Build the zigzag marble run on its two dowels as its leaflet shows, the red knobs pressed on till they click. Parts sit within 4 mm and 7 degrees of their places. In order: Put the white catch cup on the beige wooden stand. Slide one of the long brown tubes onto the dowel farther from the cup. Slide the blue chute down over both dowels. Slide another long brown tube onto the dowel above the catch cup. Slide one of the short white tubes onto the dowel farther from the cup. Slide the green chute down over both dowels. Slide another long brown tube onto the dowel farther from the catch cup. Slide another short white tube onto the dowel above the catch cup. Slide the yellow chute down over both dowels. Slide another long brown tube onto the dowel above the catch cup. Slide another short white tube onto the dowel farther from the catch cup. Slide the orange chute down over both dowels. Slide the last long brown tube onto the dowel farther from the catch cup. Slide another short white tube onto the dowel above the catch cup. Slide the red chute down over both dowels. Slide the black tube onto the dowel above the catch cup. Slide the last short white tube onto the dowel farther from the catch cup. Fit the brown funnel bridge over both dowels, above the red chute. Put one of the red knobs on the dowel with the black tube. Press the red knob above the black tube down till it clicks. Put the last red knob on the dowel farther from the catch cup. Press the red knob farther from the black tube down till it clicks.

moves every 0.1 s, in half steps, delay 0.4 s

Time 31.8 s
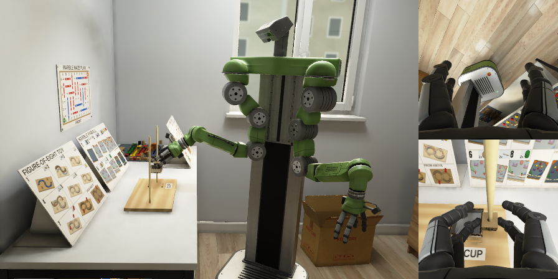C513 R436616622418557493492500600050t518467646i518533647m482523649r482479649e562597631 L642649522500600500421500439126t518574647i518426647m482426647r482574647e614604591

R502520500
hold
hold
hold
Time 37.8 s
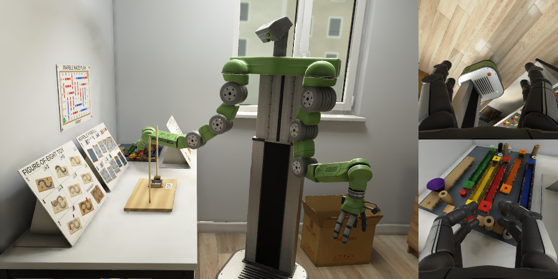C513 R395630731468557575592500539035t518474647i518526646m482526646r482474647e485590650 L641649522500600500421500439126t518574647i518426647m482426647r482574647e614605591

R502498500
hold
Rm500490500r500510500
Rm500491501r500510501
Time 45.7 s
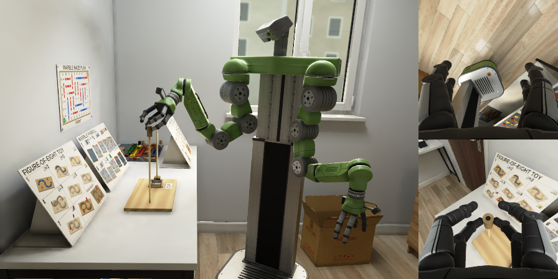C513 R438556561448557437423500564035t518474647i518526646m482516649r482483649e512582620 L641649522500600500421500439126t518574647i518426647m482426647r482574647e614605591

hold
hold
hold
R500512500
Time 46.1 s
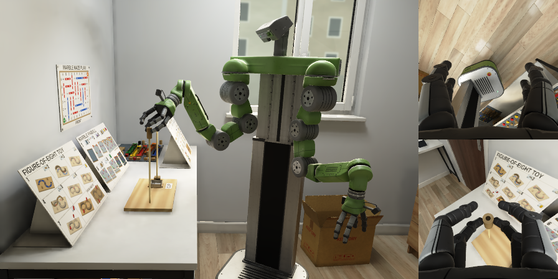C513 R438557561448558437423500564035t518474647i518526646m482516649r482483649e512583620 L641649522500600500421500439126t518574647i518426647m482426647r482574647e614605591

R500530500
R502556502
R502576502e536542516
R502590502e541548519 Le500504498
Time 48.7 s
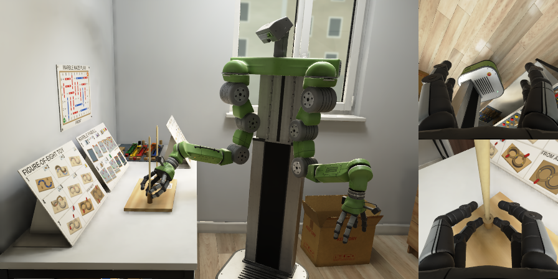C513 R438629561448558437423500564035t518474647i518526646m482516649r482483649e539603633 L642649522500600500421500439126t518574647i518426647m482426647r482574647e614605591

Rm500500499r500501498
Rm500499499
Rr500501499
hold
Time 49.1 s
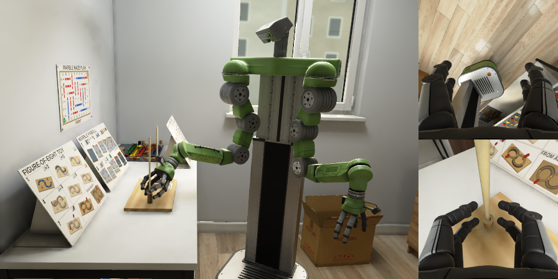C513 R438629561448558437423500564035t518474647i518526646m482526648r482472649e539603633 L642649522500600500421500439126t518574647i518426647m482426647r482574647e614605591

hold
R505498507t500501500i500499500m500499499r500501499
R512496514
R522490528m500499500r500501500
R531484544
R538478561507498495500
R542476578514496488500
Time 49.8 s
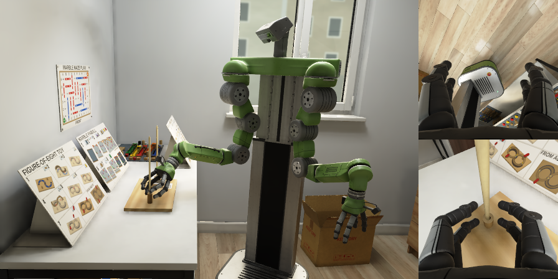C513 R439629562448558437423500564035t518475647i518525646m482526647r482474647e540603633 L641649522500600500421500439126t518574647i518426647m482426647r482574647e614605591

R539478594519494483500
R535484605524492478500
R530490613526490476500e483488467
R525494616526488478500e469492468
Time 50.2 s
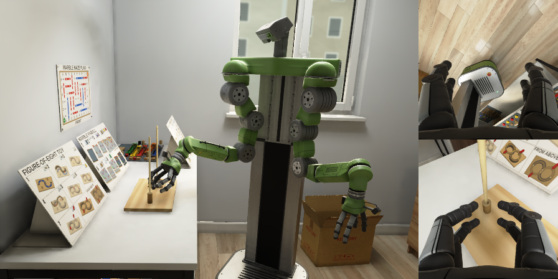C513 R446625572450561439422500563034t518475647i518525646m482525647r482475647e547601635 L642649522500600500421500439126t518574647i518426647m482426647r482574647e614605591

R518498621524486480500
R512504622523484482500
R502510622523482482500
R491516622521482481500
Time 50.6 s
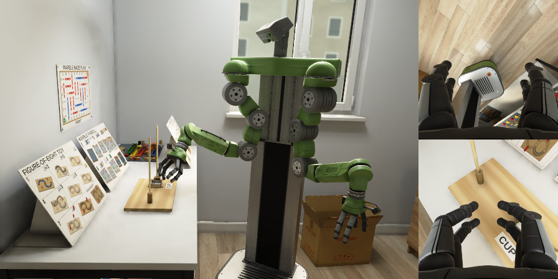C513 R453623594463577447419501558033t518475647i518525646m482525647r482475647e550598630 L642649522500600500421500439126t518574647i518426647m482426647r482574647e614605591

R476520620521478483500
R459522613523476484500e405470535 Le500502500
R442522602525474484500e400462540 Le500504500
R432522590527472486500e396464541
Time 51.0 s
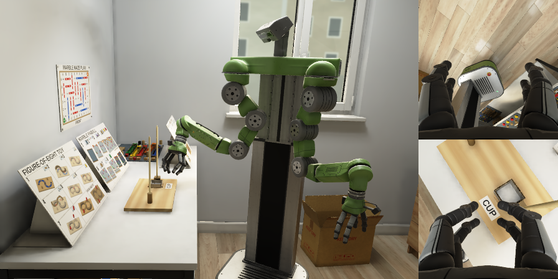C513 R456624620479588457413503548033t518475647i518525646m482525647r482475647e540595626 L642649522500600500421500439126t518574647i518426647m482426647r482574647e614605591

R424518578526470488500e394466537 Le500500500
R417514569526470490500e395466533
R418508567526470492500e400472530
R420502568523468496500e404478526
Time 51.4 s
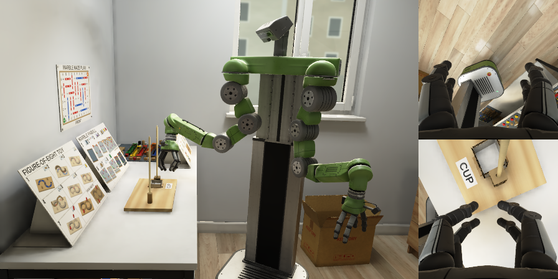C513 R447629642497595468406508533033t518475647i518525646m482525647r482475647e521589633 L642649522500600500421500439126t518574647i518426647m482426647r482574647e614605591

R425498571521466497500e412486528 Le500498500
R429494573518464499500
R436490576516464501500
R445490576512466502500
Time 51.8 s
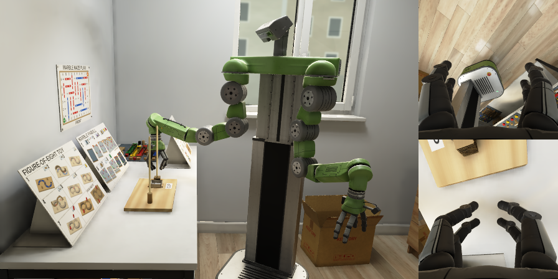C513 R431633658510598485402512513033t518475647i518525646m482525647r482475647e499582641 L641649522500600500421500439126t518574647i518426647m482426647r482574647e614605591

R459490562508474501500
R477490543506482501500
R488492520
R497496506
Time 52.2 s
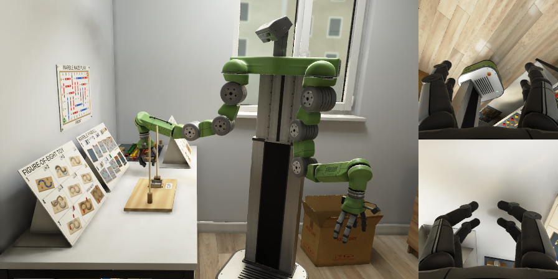C513 R416632674514599498402514489033t518475647i518525646m482525647r482475647e481578647 L641649522500600500421500439126t518574647i518426647m482426647r482574647e614605591

hold
hold
hold
R502498500
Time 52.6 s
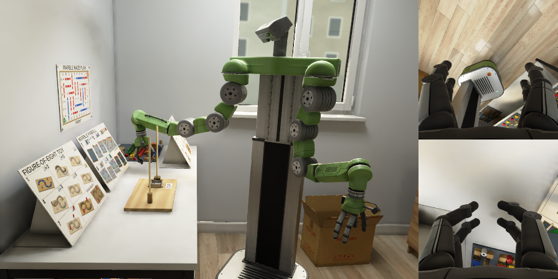C513 R412631681515599502403515479033t518475647i518525646m482525647r482475647e474574651 L641649522500600500421500439126t518574647i518426647m482426647r482574647e614605591

R502492500 L502494500
R502480500e500488500 L502484500e500482500
R502468500e500472500 L502470498e500466500
R502456500e500458500 L502460500e500458500
R504450499e500454500 L502450500e500458500
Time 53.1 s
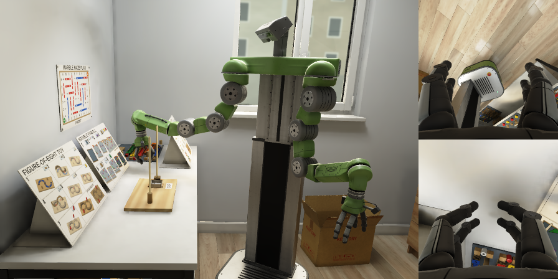C513 R411631681514599503403514479033t518475647i518525646m482525647r482475647e474575651 L641649522500600500421500439126t518574647i518426647m482426647r482574647e614605591

R502446498e500454500 L502448500e500456498
R502450500e500454500 L502452500e500454500
R502452500e500454500 L502456500e500454500
R502454500e500454500 L502456500e500454500
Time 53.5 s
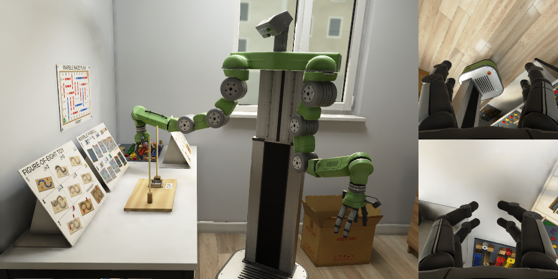C513 R411624681514599503403514479033t518475647i518525646m482525647r482475647e474569651 L641642522500600500421500439126t518574647i518426647m482426647r482574647e614599591

R502454500e500454500 L502456500e500454500
R502452500e500454500 L502454500e500454500
R502452500e500454500 L502454500e500454500
R502450500e500454500 L502454500e500454500
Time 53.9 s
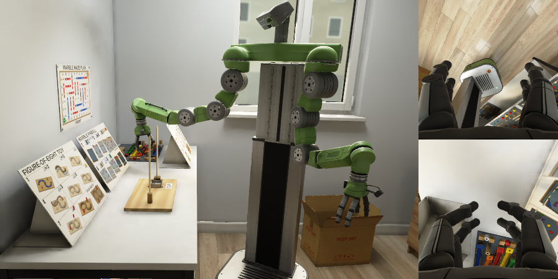C513 R412613681514599503403514479033t518475647i518525646m482525647r482475647e474560651 L641631522500600500421500439126t518574647i518426647m482426647r482574647e614590590

R502454500e500456500 L502458500e500454500
R502456500e500456500 L502458498e500456500
R502456498e500456498 L502456498e500456500
R502454498e502456498 L502456500e500456500
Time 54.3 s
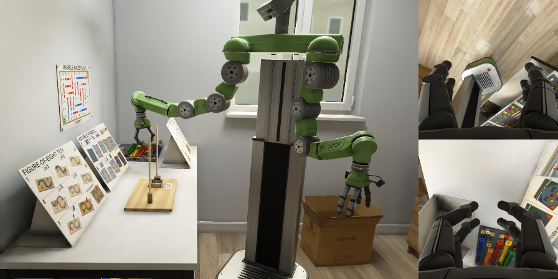C513 R411603681514599503403514479033t518475647i518525646m482525647r482475647e474550651 L641621522500600500421500439126t518574647i518426647m482426647r482574647e614580590

R502458500e500456500 L502460500e500456502
R502466500e500460500 L502468500e500458502
R502476500e502472500 L502478500e500470502
Re502486498 Le500486502
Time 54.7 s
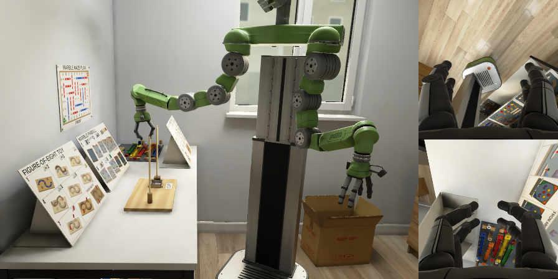C513 R411594681514599503403514479033t518475647i518525646m482525647r482475647e474541651 L641612522500600500421500439126t518574647i518426647m482426647r482574647e614571590

hold
hold
hold
hold
